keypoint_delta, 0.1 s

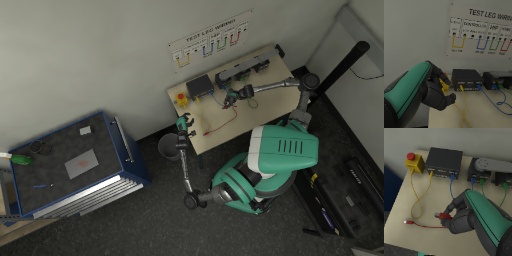R 136 1432 621, -36 80 -49, -27 41 87, 0, tips 17 36 124, 17 58 126, 7 45 63, -10 43 56, -22 42 51. L -94 1418 544, 48 63 61, 56 31 -77, 13, tips 15 -27 124, 15 -67 125, 6 -43 74, -10 -40 66, -22 -39 60. Base. Camera 1620, -6 95 32, 100 6 0

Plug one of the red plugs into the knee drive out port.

R540485535490493499496492490t504525490i503476489m500500500r500500500l500500500 L500500500498499504503502497t499500500i500500500m500500500r500500500l500500500
